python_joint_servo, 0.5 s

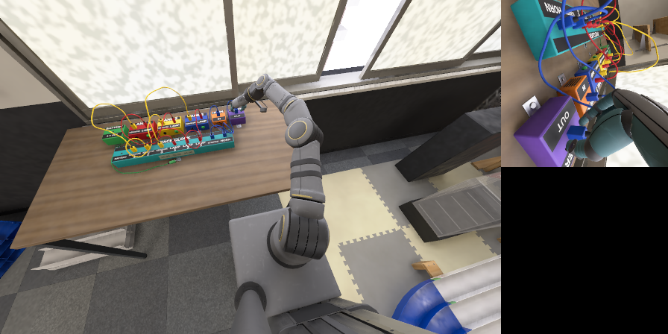R joints 25 70 52 45 -5 55 -106, 688 61 68, 47 4 -88, 1 100 5, 15, tips 12 20 105, 13 58 105, 5 37 60. Torso joints 467. Base. Camera 8 144 625, 52 -11 -85, -21 -98 0
arm.servo_j([0.430, 1.213, 0.912, 0.782, -0.091, 0.952, -1.858])
arm.gripper.move(0.015)
arm.move_thumb(0.012, 0.020, 0.105)
arm.move_index(0.013, 0.058, 0.105)
arm.move_middle(0.005, 0.037, 0.060)
torso.move(0.467)
base.move(0.000, 0.000, 0.000)

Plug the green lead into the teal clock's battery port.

arm.servo_j([0.842, 0.865, 1.067, 1.432, 0.022, 0.789, -1.865])
arm.move_thumb(0.013, 0.020, 0.105)
arm.move_index(0.012, 0.058, 0.105)
arm.move_middle(0.005, 0.037, 0.062)
